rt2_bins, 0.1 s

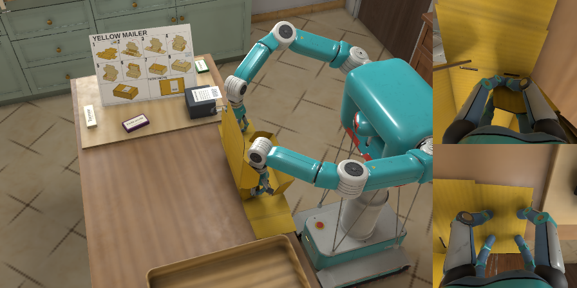R 567 -243 15, 0 0 -100, -72 -69 0, 55, tips 0 -34 123, 35 0 123, 0 34 123, -34 0 123. L 605 105 31, 4 1 -100, 60 80 3, 0, tips 0 5 122, 7 0 123, 0 -8 122, -8 0 122. Base. Camera 986 1001 1329, -18 -66 -73, -96 28 -2

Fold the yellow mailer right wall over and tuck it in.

0 128 128 128 128 128 128 142 128 128 128 128 128 128 128 128 128 128 128 128 128 128 126 128 128 128 255 128 128 128 128 128 128 128 128 128 128 128 128 128 128 128
